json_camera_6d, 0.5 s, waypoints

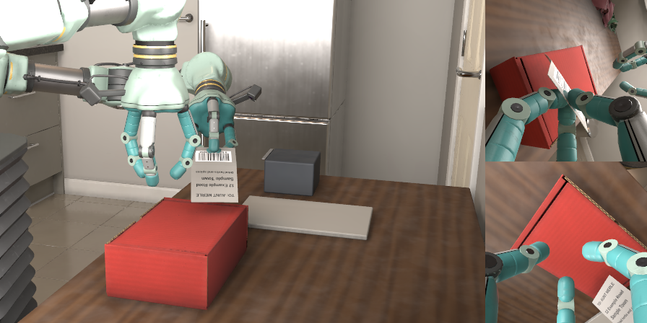R -122 13 919, -1 97 25, 11 -25 96, 38, tips 0 -27 147, 23 13 146, -23 13 146. L -50 -18 1108, 7 65 -76, 8 -76 -64, 0, tips 0 9 146, 6 -2 145, -5 -2 146. Base. Camera 1205, 2 -97 -25
{"right": {"position": [-0.122, 0.013, 0.919], "rotation": [-0.994, -0.041, 0.102, 0.109, -0.247, 0.963], "gripper": 0.038, "thumb": [0.000, -0.027, 0.147], "index": [0.023, 0.013, 0.146], "middle": [-0.023, 0.013, 0.146]}, "left": {"position": [-0.050, -0.018, 1.108], "rotation": [0.994, 0.014, 0.107, 0.080, -0.762, -0.643], "gripper": 0.000, "thumb": [0.000, 0.009, 0.146], "index": [0.006, -0.002, 0.145], "middle": [-0.005, -0.002, 0.146]}, "base": [0.000, 0.000, 0.000]}

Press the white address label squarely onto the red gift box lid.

{"right": {"position": [-0.116, 0.023, 0.877], "rotation": [-0.968, -0.079, 0.239, 0.251, -0.240, 0.938], "gripper": 0.038, "thumb": [0.000, -0.027, 0.147], "index": [0.024, 0.013, 0.146], "middle": [-0.023, 0.013, 0.147]}, "left": {"position": [-0.082, 0.008, 1.005], "rotation": [0.966, 0.084, -0.243, -0.069, -0.827, -0.558], "gripper": 0.008, "thumb": [0.000, -0.005, 0.138], "index": [-0.013, 0.008, 0.132], "middle": [0.014, 0.008, 0.132]}, "base": [0.000, 0.000, 0.000]}
